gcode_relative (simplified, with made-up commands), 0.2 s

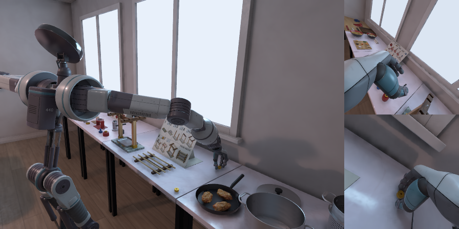R 725 -711 826, 0 1 -100, 94 -33 0, 40, tips 22 28 153, 33 88 155, 9 88 155. L 616 431 1230, 58 -58 -58, -70 -71 0, 47, tips 21 -24 153, 30 -91 155, 6 -91 154. Base. Camera -675 -1155 1577, 83 50 -26, 53 -85 3

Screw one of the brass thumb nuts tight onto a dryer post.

T1 G91 G1 X0.1 Y0.2 Z-2.9 A0.0 B0.0 C0.0 S40.1
T2 G91 G1 X0.0 Y0.0 Z0.0 A0.0 B0.0 C0.0 S46.3
